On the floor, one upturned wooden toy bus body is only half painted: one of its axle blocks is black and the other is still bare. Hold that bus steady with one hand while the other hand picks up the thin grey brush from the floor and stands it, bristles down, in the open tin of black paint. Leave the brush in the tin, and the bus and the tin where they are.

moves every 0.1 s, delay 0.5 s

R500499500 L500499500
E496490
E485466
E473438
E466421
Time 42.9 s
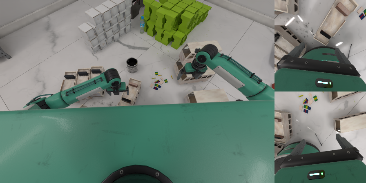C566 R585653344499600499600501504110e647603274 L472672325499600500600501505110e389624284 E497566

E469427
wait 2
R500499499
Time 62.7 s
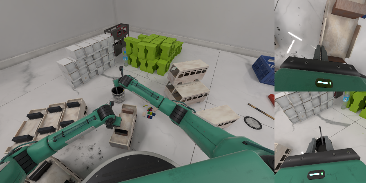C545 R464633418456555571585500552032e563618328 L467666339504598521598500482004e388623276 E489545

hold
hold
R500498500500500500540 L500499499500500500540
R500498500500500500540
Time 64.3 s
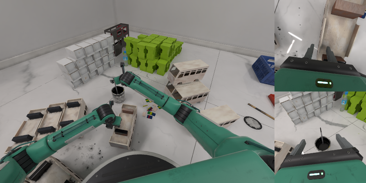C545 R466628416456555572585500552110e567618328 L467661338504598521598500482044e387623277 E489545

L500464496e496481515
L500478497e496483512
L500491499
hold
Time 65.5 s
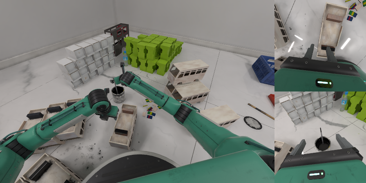C545 R466628416456555572585500552110e566618328 L466636335504598521598500482044e385612285 E489545

hold
hold
hold
hold
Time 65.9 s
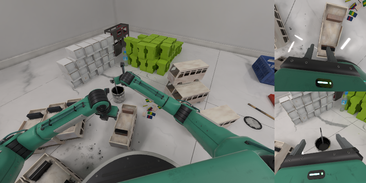C545 R466628416456555572585500552110e566618328 L466636335504598521598500482044e385612285 E489545

hold
hold
hold
hold
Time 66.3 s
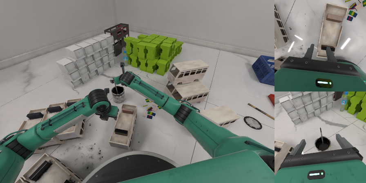C545 R466628416456555572585500552110e566618328 L466636335504598521598500482044e385612285 E489545

hold
hold
hold
hold
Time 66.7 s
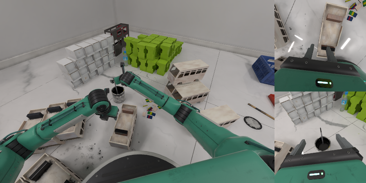C545 R466628416456555572585500552110e566618328 L466636335504598521598500482044e385612285 E489545

done
